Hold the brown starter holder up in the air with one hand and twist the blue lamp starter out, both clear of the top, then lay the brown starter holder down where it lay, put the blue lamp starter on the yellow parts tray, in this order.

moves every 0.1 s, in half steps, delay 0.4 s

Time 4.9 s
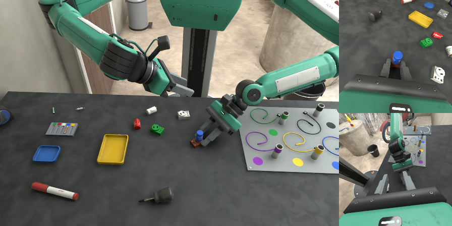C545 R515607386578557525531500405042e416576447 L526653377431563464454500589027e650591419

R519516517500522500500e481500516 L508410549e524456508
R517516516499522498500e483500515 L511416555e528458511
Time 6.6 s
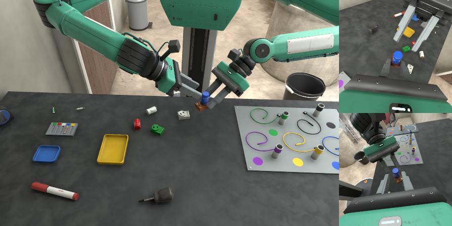C545 R526616391582557505506500400035e412578451 L529626392431563464454500589027e659578423

hold
hold
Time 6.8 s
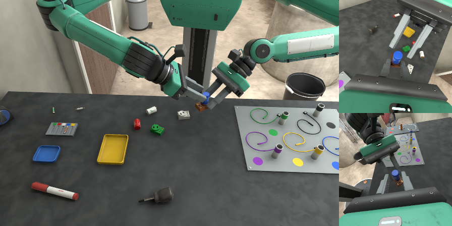C545 R528619391582557505506500400035e414579450 L529626392431563464454500589027e659578423

R499498503500500500465
hold
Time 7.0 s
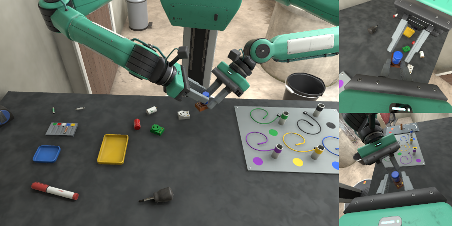C545 R530619391582557505506500400035e414579449 L529626392431563464454500589027e659578423

hold
hold
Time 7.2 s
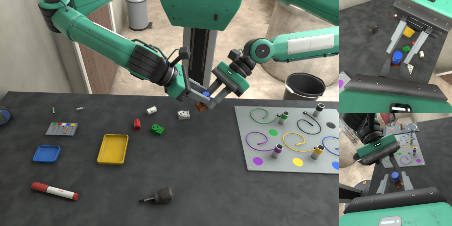C545 R530620391582557505506500400035e414579449 L529626392431563464454500589027e659578423

hold
R499498503500492500500
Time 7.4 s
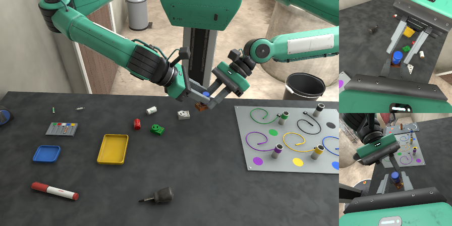C545 R530620391582557505506500400020e414579449 L529626392431563464454500589027e659578423

R499498503500484500500
R499500503500474500500
R499500503500466500500
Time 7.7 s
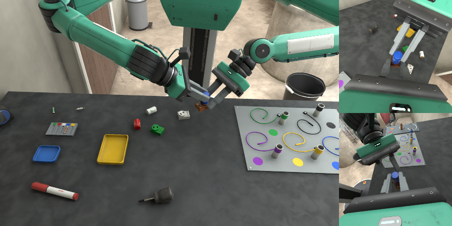C545 R530620391582557505506500400020e414579449 L529626392431563464454500589027e659578423

R499498503500464500500
R499498503500462500500
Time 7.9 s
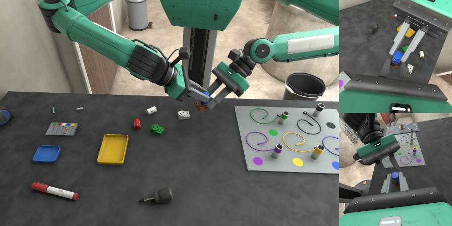C545 R530620391582557508509500400020e416580448 L529626392431563464454500589027e659578423

R499498503500462500500 L500498504498502501500
R499498503500464500500e556496469
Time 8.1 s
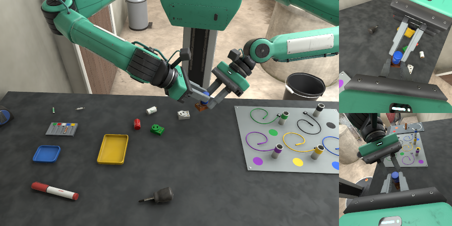C545 R530620391580557516519500402020e419582446 L529626392432563464453500588027e659579422

R499498503500464500500
R497498504500464500500
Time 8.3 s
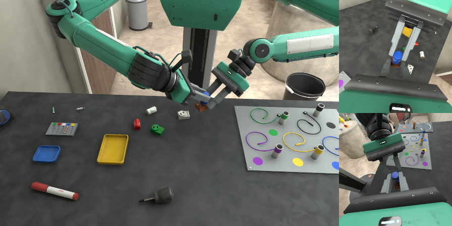C545 R530620391578557527532500405020e424583443 L529626392432563464453500589027e659578422

R499498503500464500500
R498498501500464500500
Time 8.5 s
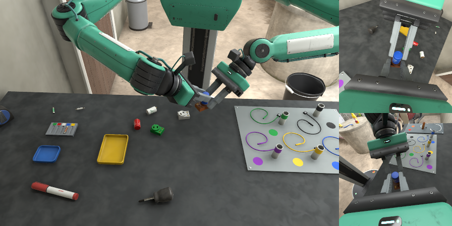C545 R530620391573557538546500411020e429583440 L529626392431563464454500589027e659579423

R498498501500466500500
R498498501498470501500
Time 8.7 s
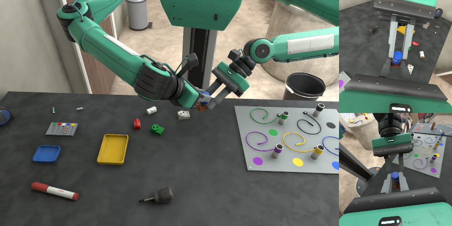C545 R530620392567557547557500418020e435582437 L529626392431563464454500589027e659578423

R499496503498486501500
R497492504498502501500
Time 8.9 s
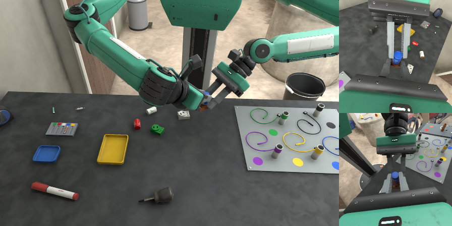C545 R530620392561557556568500426020e442582435 L529626392431563464454500589027e659578423

R499486503
R495482503 L495498503
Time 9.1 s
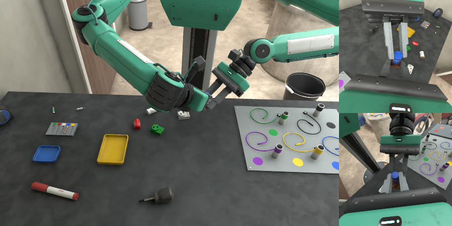C545 R530620392554557563576500435020e447582433 L529626392431563464454500589027e659579423

R496486502
R501494502 L503498501
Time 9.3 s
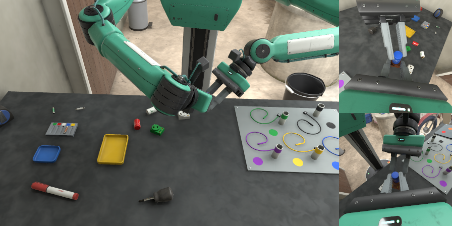C545 R530619392551557564578500438020e447581433 L530626391431563464454500589027e659579423

hold
L499498503
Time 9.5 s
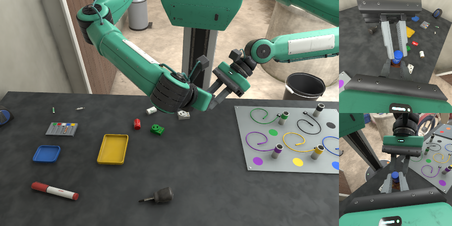C545 R530618392552557563577500436020e446580433 L529626392431563464454500589027e659579423

R495498503 L496500502
R486494498496502506500 L495508494
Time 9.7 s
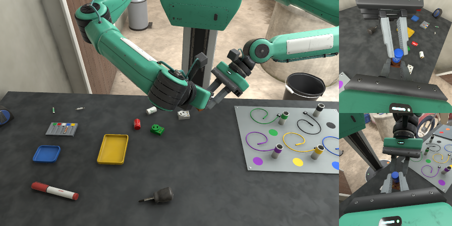C545 R529617392552557563577500436020e447580433 L529626392431563464454500589027e659579423

R473490491489506514500 L494518483
R454492482483508524500 L493532472
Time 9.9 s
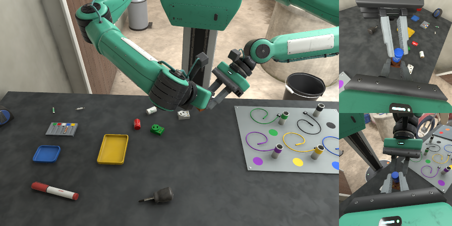C545 R530617391552557563577500436020e447580433 L529626392431563464454500589027e659579423

R436500478479510530500 L492544464
R424508477476510534500e463450511 L491552462e478520486
